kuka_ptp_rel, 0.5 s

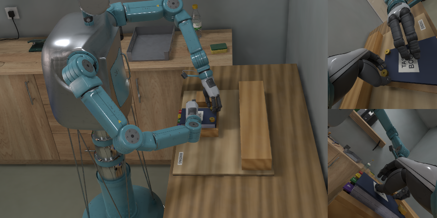R joints 40 29 -60 75 138 -52 -102, 422 -6 941, 0 71 -70, 0 70 71, 20, tips 15 30 124, 24 64 126, 6 65 125. L joints 94 21 -126 87 74 -19 26, 506 39 933, 0 0 -100, -58 81 0, 31, tips 16 -24 124, 24 -69 126, 6 -70 125. Torso joints 401. Base. Camera 599 -1634 2138, -15 80 -58, 99 11 -10

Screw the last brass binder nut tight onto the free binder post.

R: PTP_REL {A1 -0.04, A2 -0.09, A3 0.02, A4 -0.22, A5 0.03, A6 -0.11, A7 -0.13}
R: GRIP(31.3)
L: PTP_REL {A1 -0.89, A2 0.52, A3 1.19, A4 -0.66, A5 1.32, A6 -0.63, A7 -2.48}
L: GRIP(14.0)
L: SET_thumb({thumb_x -0.4, thumb_y -6.7, thumb_z 0.0})
L: SET_index({index_x 0.1, index_y 5.0, index_z -0.3})
L: SET_middle({middle_x 0.0, middle_y 8.1, middle_z 0.1})
